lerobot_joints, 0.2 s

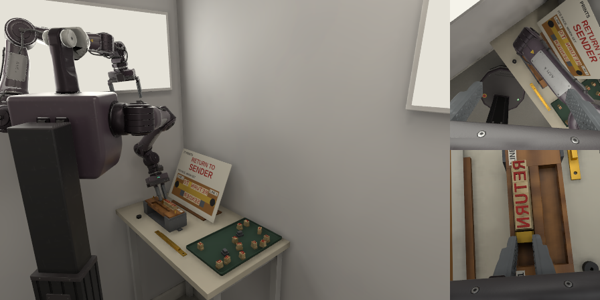R joints 83 3 -133 58 -76 22 100, 459 -172 95, -33 -32 -89, -70 71 0, 19. L joints 165 0 -131 88 -37 68 -164, 451 -42 612, 13 -9 -99, 9 -99 10, 110. Torso joints 872. Base. Camera -885 -577 738, 96 6 -28, 6 -100 -1
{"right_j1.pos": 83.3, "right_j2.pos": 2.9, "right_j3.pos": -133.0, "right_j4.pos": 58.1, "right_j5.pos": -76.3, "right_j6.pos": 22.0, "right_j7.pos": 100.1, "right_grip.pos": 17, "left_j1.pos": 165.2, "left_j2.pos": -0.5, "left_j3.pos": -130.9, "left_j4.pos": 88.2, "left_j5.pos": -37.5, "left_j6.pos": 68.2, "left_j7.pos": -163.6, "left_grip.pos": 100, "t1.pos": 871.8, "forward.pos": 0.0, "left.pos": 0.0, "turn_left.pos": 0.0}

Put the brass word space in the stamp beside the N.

{"right_j1.pos": 83.0, "right_j2.pos": 3.2, "right_j3.pos": -133.1, "right_j4.pos": 58.2, "right_j5.pos": -76.0, "right_j6.pos": 21.7, "right_j7.pos": 100.1, "right_grip.pos": 10, "left_j1.pos": 165.1, "left_j2.pos": -0.5, "left_j3.pos": -130.9, "left_j4.pos": 88.1, "left_j5.pos": -37.4, "left_j6.pos": 68.2, "left_j7.pos": -163.6, "left_grip.pos": 100, "t1.pos": 871.8, "forward.pos": 0.0, "left.pos": 0.0, "turn_left.pos": 0.0}
